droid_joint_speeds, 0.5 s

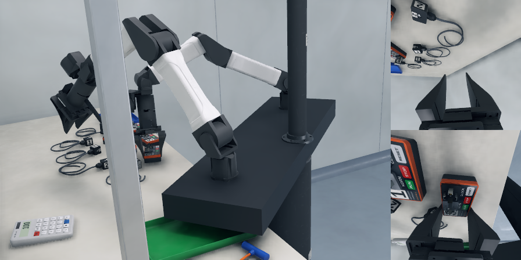R joints 41 63 53 61 70 -78, 431 44 24, -19 29 -94, -87 -49 2, 54. L joints 11 36 84 14 93 4, 614 199 155, 72 -9 -69, 11 99 -1, 45. Camera -363 1256 588, 43 -84 -32, -90 -43 -7

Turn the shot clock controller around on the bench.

[0.07, -0.30, 0.56, -0.49, 0.08, 0.70, 0.41, 0.00, 0.00, 0.00, 0.00, 0.00, 0.00, 0.40]
